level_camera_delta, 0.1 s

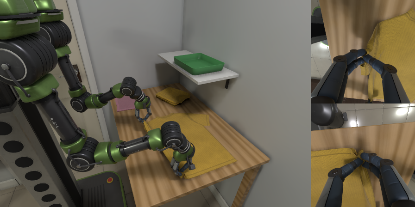R 86 634 455, -11 99 -4, -93 -12 -34, 0, tips 0 -8 143, 12 3 145, -12 3 145. L -92 579 760, -5 100 -2, 94 5 33, 0, tips 0 8 145, 12 -3 146, -12 -2 147. Base. Camera 1457, -2 52 85, 100 3 0

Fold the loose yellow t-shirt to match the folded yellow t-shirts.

R509493503499500504500t500533476i500472482m500473482 L529480511500500502500t500463473i500530480m500531479
